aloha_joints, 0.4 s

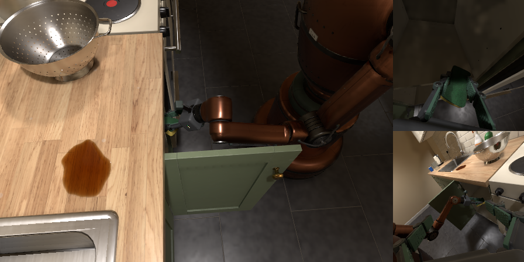R joints 37 66 0 135 -83 59 12, 460 -84 502, 38 82 -44, 83 -51 -23, 138. L joints 23 7 11 96 -153 64 -28, 722 176 111, 70 -29 -65, -39 -92 0, 44. Torso joints 237. Camera 633 678 924, -3 -49 -87, -100 7 -1
[0.402, 0.127, 0.190, 1.676, -2.670, 1.124, -0.489, 0.32, 0.652, 1.159, 0.002, 2.351, -1.452, 1.026, 0.216, 1.00, 0.237]

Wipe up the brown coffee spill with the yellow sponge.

[0.219, 0.122, 0.185, 2.077, -2.672, 1.315, -0.380, 0.30, 0.652, 1.159, 0.001, 2.351, -1.454, 1.026, 0.218, 1.00, 0.237]
